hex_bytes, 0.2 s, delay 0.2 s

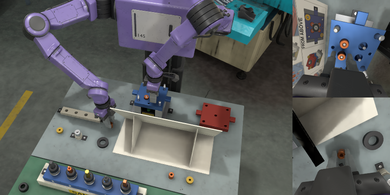R -165 1121 792, 15 98 -9, -50 0 -87, 21. L 36 1040 878, 0 100 -1, 26 1 97, 30. Base. Camera 1975, 0 77 64, 100 0 0

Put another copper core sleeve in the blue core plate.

89C6ED64381C807751FEA78F6B16228017F3770984800800800
